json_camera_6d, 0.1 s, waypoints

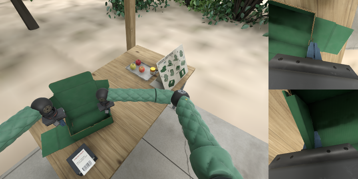R -202 172 946, 1 66 75, -86 38 -33, 9. L -450 217 773, 6 64 77, -85 43 -30, 1. Base. Camera 843, -1 -67 -74
{"right": {"position": [-0.202, 0.172, 0.946], "rotation": [0.505, 0.643, -0.576, -0.863, 0.383, -0.328], "gripper": 0.009}, "left": {"position": [-0.450, 0.217, 0.773], "rotation": [0.522, 0.633, -0.572, -0.851, 0.434, -0.296], "gripper": 0.001}, "base": [0.000, 0.000, 0.000]}

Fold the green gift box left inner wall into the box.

{"right": {"position": [-0.203, 0.175, 0.947], "rotation": [0.505, 0.639, -0.581, -0.863, 0.388, -0.323], "gripper": 0.000}, "left": {"position": [-0.540, 0.250, 0.735], "rotation": [0.514, 0.632, -0.580, -0.778, 0.629, -0.004], "gripper": 0.000}, "base": [0.000, 0.000, -0.002]}
